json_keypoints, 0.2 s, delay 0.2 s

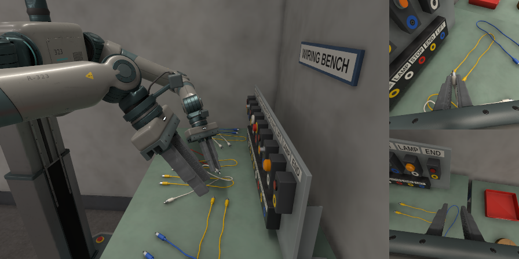R 621 -391 320, 57 1 -82, 1 -100 0, 34. L 633 -27 130, 37 -46 -81, -78 -63 0, 13. Base. Camera 667 -794 607, -13 91 -38, 99 12 -3
{"right": {"points": [553.0, -391.7, 418.4, 621.1, -363.4, 319.9, 621.8, -417.7, 319.8]}, "left": {"points": [588.8, 27.9, 227.1, 620.2, -37.4, 130.1, 645.5, -17.0, 130.0]}, "base": [0.0, 0.0, 0.000]}

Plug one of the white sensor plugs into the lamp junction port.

{"right": {"points": [553.1, -391.5, 418.4, 621.1, -363.3, 319.9, 621.9, -417.6, 319.8]}, "left": {"points": [610.4, 32.9, 215.2, 665.8, -12.0, 118.2, 676.3, 5.4, 118.2]}, "base": [0.0, -0.1, 0.000]}
